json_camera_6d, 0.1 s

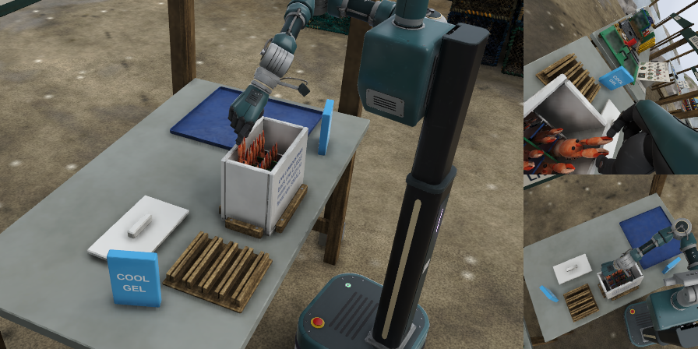R -52 -101 1522, -32 70 64, -40 52 -76, 16, tips 16 25 125, 16 68 125, 7 45 63, -10 43 56, -22 42 51. Base. Camera 1063, 4 -81 -58
{"arm": {"position": [-0.052, -0.101, 1.522], "rotation": [0.861, 0.497, -0.110, -0.397, 0.519, -0.757], "gripper": 0.016, "thumb": [0.016, 0.025, 0.125], "index": [0.016, 0.068, 0.125], "middle": [0.007, 0.045, 0.063], "ring": [-0.010, 0.043, 0.056], "little": [-0.022, 0.042, 0.051]}, "base": [0.000, 0.000, 0.000]}

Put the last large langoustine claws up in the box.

{"arm": {"position": [-0.054, -0.076, 1.540], "rotation": [0.860, 0.498, -0.110, -0.397, 0.518, -0.758], "gripper": 0.001, "thumb": [0.017, 0.037, 0.122], "index": [0.017, 0.058, 0.122], "middle": [0.007, 0.045, 0.063], "ring": [-0.011, 0.043, 0.056], "little": [-0.022, 0.042, 0.051]}, "base": [0.000, 0.000, 0.000]}
